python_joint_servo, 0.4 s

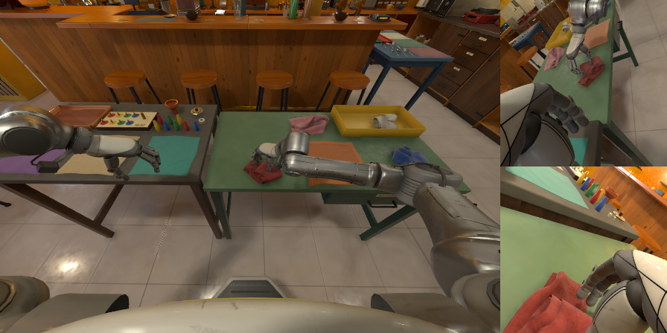R joints 50 45 -69 111 37 -49 38, 619 -55 840, 6 6 -100, 69 72 9, 48, tips 13 19 134, 25 82 135, 7 82 135, -11 83 131. L joints 47 106 -55 138 107 -37 -20, 451 342 1002, 0 0 -100, -50 87 0, 71, tips 12 -8 134, 25 -94 136, 6 -95 135, -12 -95 131. Torso joints 720. Base. Head 0 50. Camera 132 2 1414, 64 0 -77, 0 -100 0
right.servo_j([0.874, 0.793, -1.212, 1.945, 0.650, -0.850, 0.659])
right.gripper.move(0.048)
right.move_thumb(0.013, 0.019, 0.134)
right.move_index(0.025, 0.082, 0.135)
right.move_middle(0.007, 0.082, 0.135)
right.move_ring(-0.011, 0.083, 0.131)
left.servo_j([0.824, 1.844, -0.958, 2.407, 1.874, -0.649, -0.353])
left.gripper.move(0.071)
left.move_thumb(0.012, -0.008, 0.134)
left.move_index(0.025, -0.094, 0.136)
left.move_middle(0.006, -0.095, 0.135)
left.move_ring(-0.012, -0.095, 0.131)
torso.move(0.720)
base.move(0.000, 0.000, 0.000)
head.move(-0.002, 0.871)

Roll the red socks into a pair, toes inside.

right.servo_j([0.885, 0.794, -1.209, 1.948, 0.661, -0.858, 0.660])
right.gripper.move(0.052)
right.move_thumb(0.013, 0.016, 0.134)
right.move_index(0.025, 0.085, 0.135)
right.move_middle(0.007, 0.084, 0.135)
right.move_ring(-0.011, 0.086, 0.131)
left.move_thumb(0.011, -0.008, 0.134)
left.move_index(0.025, -0.095, 0.135)
left.move_middle(0.006, -0.094, 0.135)
